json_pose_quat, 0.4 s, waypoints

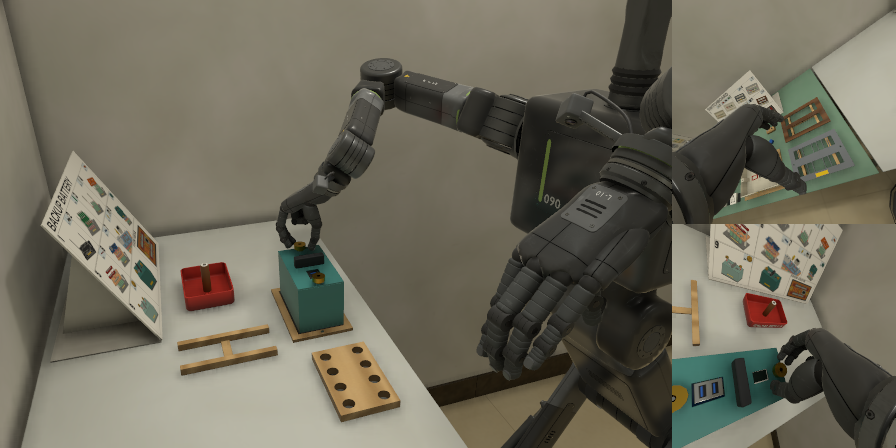R 398 -370 125, -1 0 -100, 68 -73 -1, 33, tips 16 23 125, 24 71 125, 6 70 125, -10 41 63, -22 40 55. L 418 282 340, 0 0 -100, -100 0 0, 96, tips 15 12 123, 21 -106 124, 4 -106 125, -13 -107 122, -28 -104 102. Base. Camera 751 561 627, -38 -82 -42, -91 42 0
{"right": {"position": [0.398, -0.370, 0.125], "rotation": [0.001, -0.930, -0.368, 0.004], "gripper": 0.033, "thumb": [0.016, 0.023, 0.125], "index": [0.024, 0.071, 0.125], "middle": [0.006, 0.070, 0.125], "ring": [-0.010, 0.041, 0.063], "little": [-0.022, 0.040, 0.055]}, "left": {"position": [0.418, 0.282, 0.340], "rotation": [0.000, 0.707, -0.707, -0.001], "gripper": 0.096, "thumb": [0.015, 0.012, 0.123], "index": [0.021, -0.106, 0.124], "middle": [0.004, -0.106, 0.125], "ring": [-0.013, -0.107, 0.122], "little": [-0.028, -0.104, 0.102]}, "base": [0.000, 0.000, 0.000]}

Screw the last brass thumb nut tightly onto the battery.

{"right": {"position": [0.397, -0.371, 0.126], "rotation": [0.000, -0.712, -0.702, 0.001], "thumb": [0.015, 0.022, 0.125], "ring": [-0.010, 0.040, 0.066], "little": [-0.021, 0.038, 0.059]}, "left": {"position": [0.417, 0.281, 0.340]}}
